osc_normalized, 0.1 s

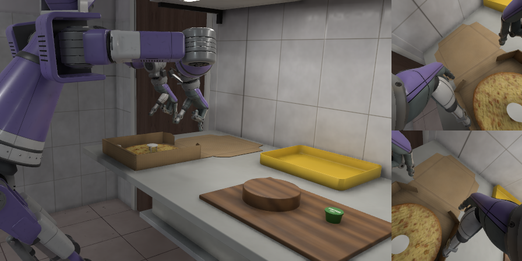R 500 -95 125, -34 0 -94, 94 1 -34, 71, tips 15 -12 123, 15 105 124, 6 43 74, -10 40 66. L 500 90 125, -34 0 -94, -94 0 34, 72, tips 15 12 123, 15 -106 123, 6 -44 74, -10 -40 66. Base. Camera -271 -1152 381, 59 78 -21, 80 -60 3

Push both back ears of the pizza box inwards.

[0.001, -0.001, -0.021, -0.003, 0.031, 0.000, -0.48, 0.000, 0.000, 0.000, 0.000, 0.000, 0.000, 0.000, 0.000, 0.000, 0.000, 0.000, 0.000, 0.004, -0.002, -0.018, 0.004, 0.028, 0.007, -0.50, 0.000, 0.000, 0.000, 0.000, 0.000, 0.000, 0.000, 0.000, 0.000, 0.000, 0.000, 0.000, 0.000, 0.000, 0.000]
